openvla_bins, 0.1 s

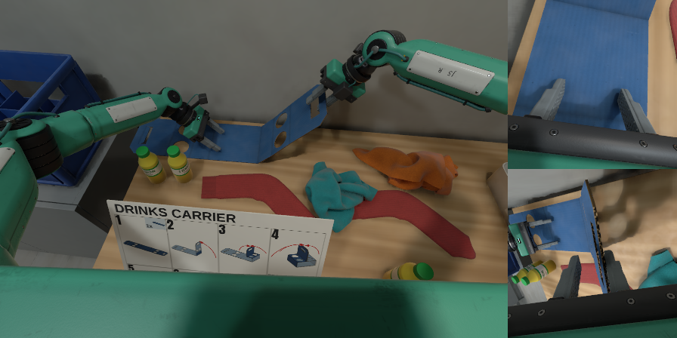R 175 -186 696, -51 36 78, 85 36 39, 31. L -124 -104 868, 67 47 58, -10 83 -55, 70. Base. Camera 681, 0 -56 -83

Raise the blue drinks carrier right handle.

128 128 128 128 128 128 0 128 128 128 128 128 128 162 128 128 128
